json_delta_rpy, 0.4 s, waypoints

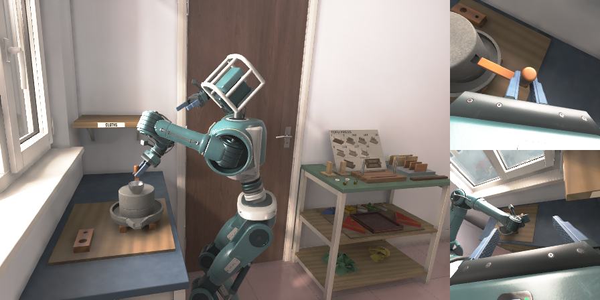R 314 -213 446, 65 61 -46, 61 -77 -16, 110. L 480 26 158, 57 40 -72, 57 -82 -1, 21. Base. Camera -10 1323 624, 7 -97 -24, -100 -8 4

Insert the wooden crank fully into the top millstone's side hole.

{"left": {"position": {"x": -4.0, "y": 10.7, "z": 1.3}, "rotation": {"roll": 0.0, "pitch": 0.0, "yaw": -0.1}, "grip": 0.00}, "base": {"forward": -0.2, "left": 0.1, "turn_left": 0.0}}
